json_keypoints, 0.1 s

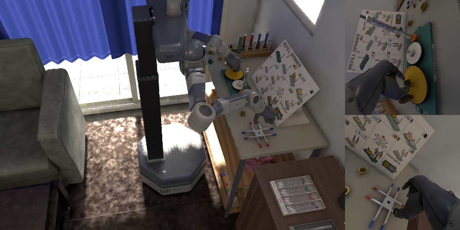R 434 -358 907, 0 -1 -100, 100 1 0, 40, tips 15 9 124, 15 84 126, 7 44 74, -10 41 66, -22 39 59. L 428 103 871, 35 31 -88, -65 76 0, 11, tips 15 -28 125, 15 -63 125, 6 -45 63, -10 -43 56, -22 -42 50. Base. Camera -152 -1248 2069, 9 65 -75, 99 -15 -2
{"right": {"points": [433.6, -357.3, 1027.2, 403.6, -358.2, 907.2, 463.5, -357.8, 907.2], "thumb": [15.2, 9.0, 124.5], "index": [14.7, 84.2, 125.7], "middle": [6.5, 43.8, 74.0], "ring": [-10.1, 40.5, 65.8], "little": [-21.5, 39.4, 59.4]}, "left": {"points": [385.7, 66.1, 977.0, 418.0, 114.7, 871.1, 438.2, 91.2, 871.0], "thumb": [15.4, -28.2, 124.5], "index": [15.3, -63.1, 125.1], "middle": [6.4, -45.3, 62.8], "ring": [-10.1, -43.3, 55.6], "little": [-21.8, -41.5, 50.5]}, "base": [0.0, 0.0, 0.000]}

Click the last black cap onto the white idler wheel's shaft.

{"right": {"points": [433.6, -357.3, 1027.1, 403.8, -358.2, 907.1, 463.4, -357.8, 907.1], "thumb": [15.1, 10.0, 124.5], "index": [14.6, 84.3, 125.7], "middle": [6.6, 43.8, 74.1], "ring": [-10.1, 40.1, 65.1], "little": [-21.3, 39.4, 59.5]}, "left": {"points": [390.6, 80.4, 996.6, 415.0, 133.0, 889.6, 442.8, 104.3, 889.3], "thumb": [15.5, -21.4, 124.5], "index": [15.7, -69.9, 125.1], "middle": [6.4, -44.3, 65.8], "ring": [-10.1, -41.3, 59.6], "little": [-21.8, -40.5, 53.5]}}
